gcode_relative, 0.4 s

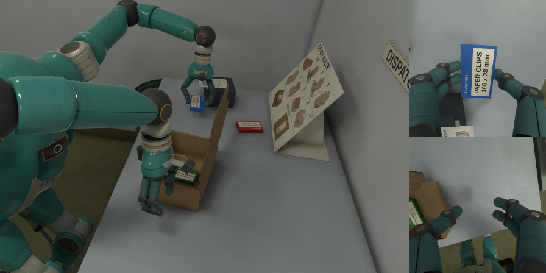R 480 -113 938, 13 -2 -99, -17 -99 0, 50, tips 0 -34 145, 12 33 146, -12 33 146. L 427 465 867, 3 -14 -99, -98 -20 0, 49, tips 0 33 145, 12 -33 147, -12 -33 146. Base. Camera 635 -673 1537, -12 81 -58, 97 22 12

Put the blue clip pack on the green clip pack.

T1 G91 G1 X0.0 Y0.0 Z0.0 A0.0 B0.0 C0.0 S50.0
T2 G91 G1 X7.1 Y-47.6 Z19.9 A0.1 B0.2 C11.5 S34.3
